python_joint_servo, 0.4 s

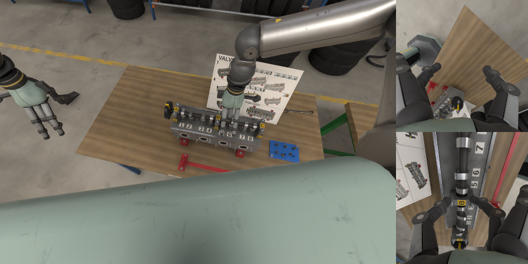R joints 105 37 -119 116 -67 2 0, 460 -181 229, 0 0 -100, -97 23 0, 36, tips 0 -31 145, 23 102 129, 0 23 147, -23 102 129. L joints 124 65 -129 100 -80 12 -50, 490 452 315, 0 1 -100, 99 17 0, 83, tips 0 52 145, 23 -102 130, 0 -49 146, -23 -102 129. Torso joints 855. Base. Camera 117 -7 780, 44 -6 -90, -13 -99 0
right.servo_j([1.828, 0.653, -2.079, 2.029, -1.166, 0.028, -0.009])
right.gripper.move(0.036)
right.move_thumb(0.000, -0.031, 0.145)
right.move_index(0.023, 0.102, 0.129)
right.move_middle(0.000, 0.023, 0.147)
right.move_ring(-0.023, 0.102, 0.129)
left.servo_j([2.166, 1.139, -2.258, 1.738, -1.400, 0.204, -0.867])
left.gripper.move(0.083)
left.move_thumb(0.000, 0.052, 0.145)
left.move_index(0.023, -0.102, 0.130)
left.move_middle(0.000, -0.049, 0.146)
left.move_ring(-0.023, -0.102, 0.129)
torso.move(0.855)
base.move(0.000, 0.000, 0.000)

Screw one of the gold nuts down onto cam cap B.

right.servo_j([1.914, 0.932, -2.196, 2.146, -1.169, -0.011, -0.298])
right.gripper.move(0.022)
right.move_thumb(0.000, -0.023, 0.145)
right.move_index(0.023, 0.103, 0.129)
right.move_middle(0.000, 0.020, 0.147)
right.move_ring(-0.023, 0.103, 0.129)
left.servo_j([2.165, 1.139, -2.258, 1.738, -1.399, 0.203, -0.867])
left.gripper.move(0.084)
left.move_ring(-0.023, -0.102, 0.130)
